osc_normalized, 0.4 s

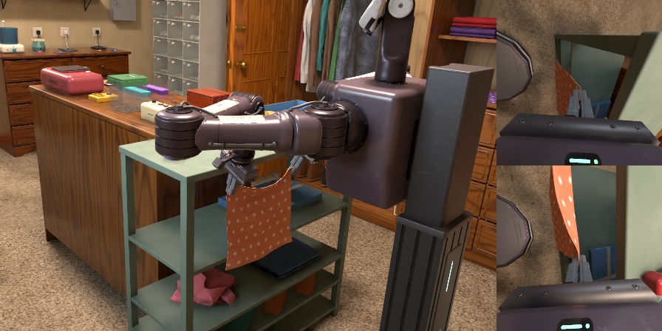R 410 -114 854, 39 17 -90, 92 0 40, 2. L 410 160 854, 39 -14 -91, 92 0 39, 2. Base. Camera -486 1027 1362, 65 -68 -33, -71 -70 5

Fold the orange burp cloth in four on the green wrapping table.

[0.000, -0.002, 0.261, 0.001, 0.081, 0.000, 1.00, 0.000, 0.001, 0.266, 0.002, 0.070, 0.002, 1.00, 0.000, 0.000, 0.000]
